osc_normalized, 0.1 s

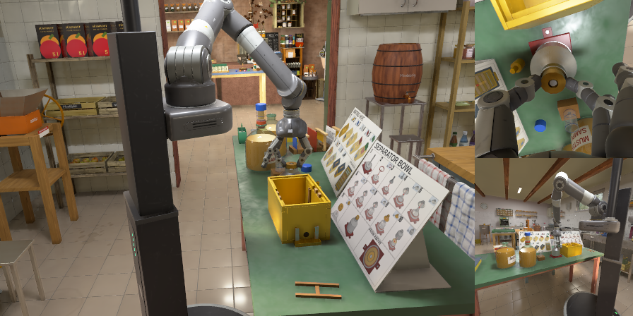R 455 75 144, 0 0 -100, -80 60 0, 35, tips 0 -31 176, 30 99 174, 0 27 177, -30 100 174. Base. Camera -268 -1088 629, 37 87 -32, 91 -41 -4

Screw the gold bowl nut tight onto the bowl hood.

[0.000, 0.000, 0.000, 0.000, 0.000, 0.000, 0.73, 0.000, -0.028, 0.005, 0.000, 0.000, 0.000, 0.000, 0.032, 0.013, 0.000, -0.011, 0.000, 0.000, 0.000, 0.000]
